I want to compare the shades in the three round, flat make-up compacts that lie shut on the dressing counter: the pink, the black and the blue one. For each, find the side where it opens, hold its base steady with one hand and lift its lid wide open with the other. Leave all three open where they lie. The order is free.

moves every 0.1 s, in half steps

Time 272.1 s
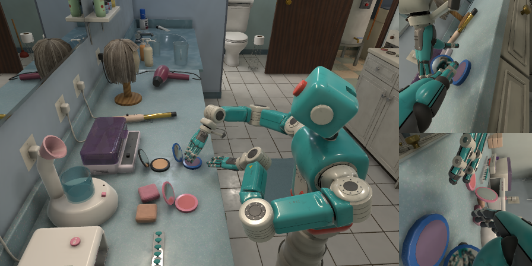C533 R501652446456590506476495403063t510480574i514582575m503582576r491582573l481579559e565631483 L530657426479597514578525443017t537431549i518406564m503404572r488404564l474418555e541633359

R495540502 L554488464511500515500m500494494
R496524500 L530492480m500496496
R498508499 L512496492
hold
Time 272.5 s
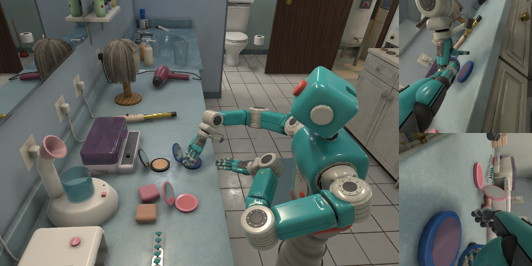C533 R499657446457590506476495403063t510480574i514582575m503582576r491582573l481579559e565633482 L534655422475595518577531444019t537431549i518406564m503399567r488404564l474418555e542635355

hold
L503500499
hold
hold
R503498499
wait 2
R503508497t500505503i500493504m500495503r500494504l500496504
R507516494
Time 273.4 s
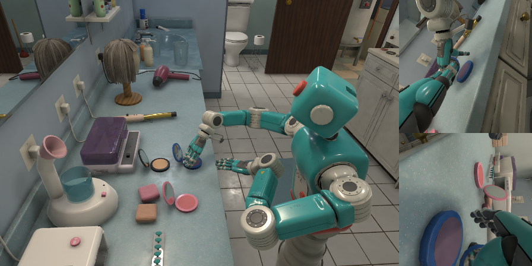C533 R499657446457590506476495403063t510481575i514580576m503581576r492581574l481578560e565633482 L534655422475595518577531444019t537431549i518406564m503399567r488404564l474418555e542635355

R507516494i500494504m500495504r500494503l500495504
R506510496i500495503m500495503r500494503l500496503
Rt500501501i500495503m500495503r500495503l500496503e498498499
R503502497t500502501i500494503m500494503r500496502l500495503
